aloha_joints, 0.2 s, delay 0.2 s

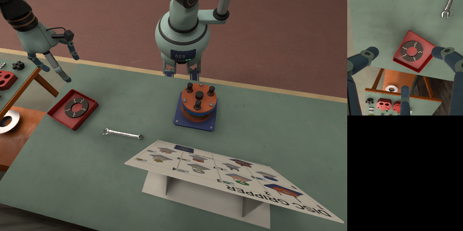R joints 48 32 65 8 76 -20, 398 -428 216, 0 0 -100, 87 -48 0, 99, tips 0 -58 146, 50 29 146, -50 29 146. Torso joints 224. Base. Camera 806 -47 614, -48 -2 -88, 1 100 -2
[0.835, 0.562, 1.136, 0.137, 1.331, -0.355, 0.70, 0.000, -0.058, 0.146, 0.050, 0.029, 0.146, -0.050, 0.029, 0.146, 0.224, 0.000, 0.000, 0.000]

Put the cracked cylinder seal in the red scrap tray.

[0.836, 0.540, 1.167, 0.137, 1.324, -0.356, 0.70, 0.000, -0.058, 0.147, 0.050, 0.029, 0.146, -0.050, 0.029, 0.146, 0.224, 0.000, 0.000, 0.000]
